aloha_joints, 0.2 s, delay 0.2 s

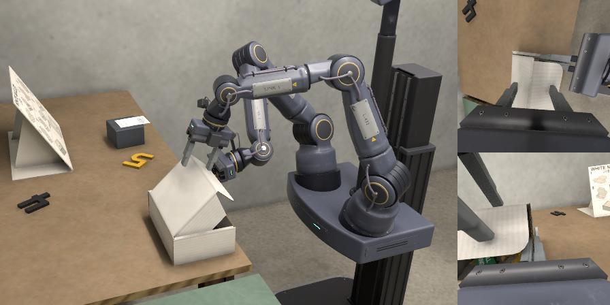R joints -8 41 25 123 -146 74 137, 551 -57 114, 98 -2 -19, -3 -100 -2, 2. L joints -60 43 -50 74 13 62 -75, 551 3 184, 34 -9 -94, -94 -2 -33, 66. Torso joints 403. Base. Camera 975 1242 844, -35 -83 -43, -93 38 2
[-1.047, 0.749, -0.877, 1.287, 0.219, 1.079, -1.312, 0.60, -0.139, 0.722, 0.428, 2.151, -2.540, 1.291, 2.400, 0.02, 0.403, 0.000, 0.000, 0.000]

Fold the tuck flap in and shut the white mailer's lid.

[-1.074, 0.728, -0.889, 1.296, 0.202, 1.089, -1.297, 0.60, -0.139, 0.718, 0.430, 2.152, -2.535, 1.286, 2.398, 0.00, 0.403, 0.000, 0.000, 0.000]
